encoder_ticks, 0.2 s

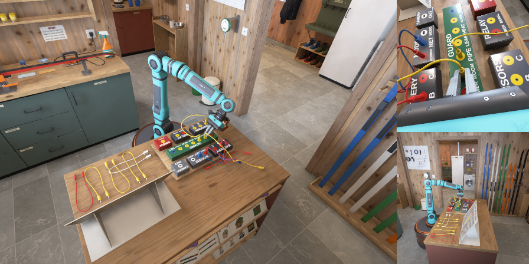R joints -44 -3 111 -38 90 -61, 517 243 75, 24 -62 -75, -93 -36 0, 12. Base. Camera 1442 -66 979, -71 20 -67, 23 97 4
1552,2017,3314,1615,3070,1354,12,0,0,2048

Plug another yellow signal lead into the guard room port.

1552,2015,3314,1617,3067,1355,24,0,0,2048
